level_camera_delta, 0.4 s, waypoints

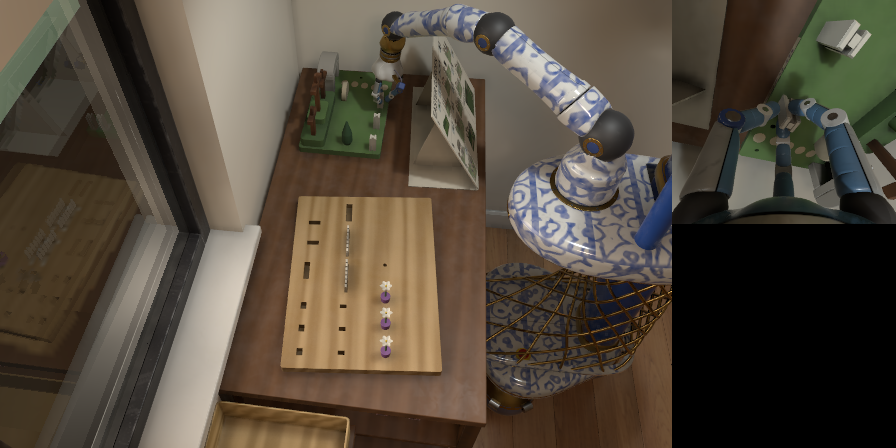R 97 1235 1421, -11 99 2, -98 -11 17, 14, tips 0 -14 147, 14 6 148, -14 7 148. Base. Camera 1299, -3 79 61, 100 4 0

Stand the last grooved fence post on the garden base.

R500505500500500500497t500500500i499500500m501500500 B500500500
